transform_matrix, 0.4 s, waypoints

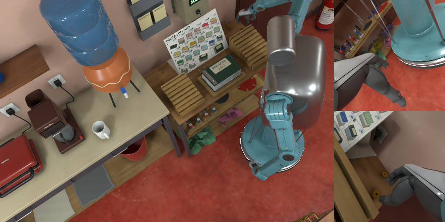R 360 -618 805, 0 0 -100, 94 -35 0, 42, tips 15 18 125, 24 76 125, 7 75 125. L 104 322 407, -8 12 -99, -57 81 14, 96, tips 15 12 123, 21 -106 124, 4 -106 125. Base. Camera 210 914 2327, 28 -41 -87, -94 -28 -17
right matrix: 0.346 0.938 -0.002 0.360 0.938 -0.346 0.003 -0.618 0.002 -0.002 -1.000 0.805; gripper: 0.042; thumb: 0.015 0.018 0.125; index: 0.024 0.076 0.125; middle: 0.007 0.075 0.125
left matrix: -0.821 -0.565 -0.078 0.104 -0.571 0.813 0.118 0.322 -0.003 0.141 -0.990 0.407; gripper: 0.096; thumb: 0.015 0.012 0.123; index: 0.021 -0.106 0.124; middle: 0.004 -0.106 0.125
base: 0.000 0.000 0.000

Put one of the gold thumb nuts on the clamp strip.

right matrix: 0.347 0.938 -0.001 0.360 0.938 -0.347 0.002 -0.618 0.002 -0.002 -1.000 0.735
